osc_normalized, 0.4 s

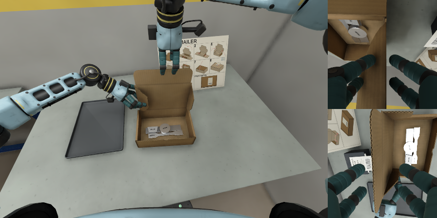R 505 -11 1193, 21 1 -98, -98 -7 -21, 45, tips 19 -31 131, 19 31 131, -19 31 131, -19 -31 131. L 515 102 999, 2 -77 -64, 100 6 -4, 17, tips 19 17 131, 19 -17 131, -19 -36 131, -19 18 131. Base. Head 0 52. Camera 129 2 1435, 61 0 -79, 0 -100 0

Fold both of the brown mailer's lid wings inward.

[0.000, 0.000, 0.000, 0.000, 0.000, 0.000, 0.18, 0.000, 0.000, 0.000, 0.000, 0.000, 0.000, 0.000, 0.000, 0.000, 0.000, 0.000, 0.000, 0.018, -0.031, 0.003, -0.014, 0.003, -0.004, 0.80, 0.000, -0.009, 0.001, 0.000, -0.008, -0.006, 0.000, 0.000, 0.000, 0.000, -0.035, 0.000, 0.000, 0.000, 0.000, 0.000, 0.000]
